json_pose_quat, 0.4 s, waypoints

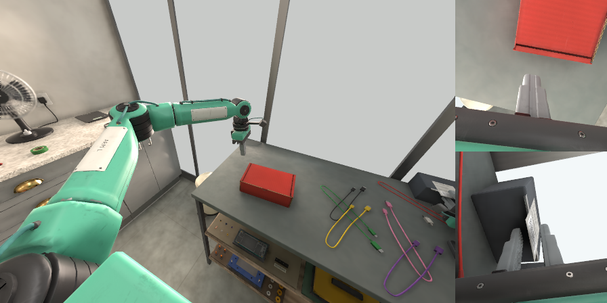R 847 -562 75, 99 -11 -11, 11 0 99, 24. L 690 226 143, 1 -13 -99, -100 -3 0, 0. Base. Camera 135 37 547, 74 36 -57, 44 -90 0
{"right": {"position": [0.847, -0.562, 0.075], "rotation": [0.500, 0.553, 0.498, 0.443], "gripper": 0.024}, "left": {"position": [0.690, 0.226, 0.143], "rotation": [0.043, 0.715, -0.696, 0.047], "gripper": 0.000}, "base": [0.000, 0.000, 0.000]}

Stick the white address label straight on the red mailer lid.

{"right": {"position": [0.846, -0.561, 0.075], "rotation": [0.499, 0.554, 0.497, 0.444], "gripper": 0.000}, "left": {"position": [0.691, 0.225, 0.143]}, "base": [0.000, 0.000, -0.001]}
